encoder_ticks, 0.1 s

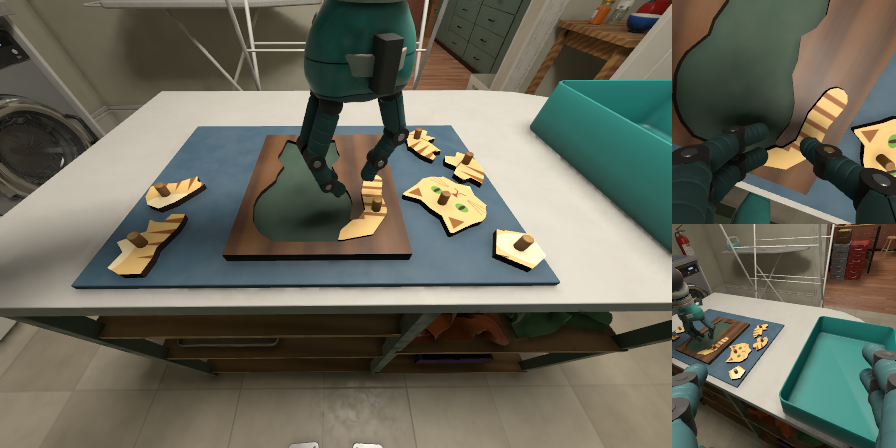R joints -21 42 82 119 -62 92 -121, 216 -501 330, 79 45 -42, 47 -88 -6, 126, tips 0 -75 146, 12 74 147, -12 74 147. L joints 81 27 -70 99 -107 92 19, 397 -19 77, 2 1 -100, 38 -92 0, 26, tips 0 22 146, 12 -21 147, -12 -21 146. Torso joints 473. Base. Head 0 50. Camera 185 0 240, 64 0 -77, 0 -100 0
1805,2525,2986,3405,1343,3093,667,126,0,-75,146,12,74,147,-12,74,147,2972,2352,1248,3171,829,3095,2263,26,0,22,146,12,-21,147,-12,-21,146,473,0,0,2048,2047,2617

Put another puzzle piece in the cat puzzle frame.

1805,2525,2986,3405,1344,3093,667,126,0,-75,146,12,74,147,-12,74,147,2930,2447,1277,3231,832,3101,2271,26,0,22,146,12,-21,147,-12,-21,146,473,0,0,2048,2047,2617
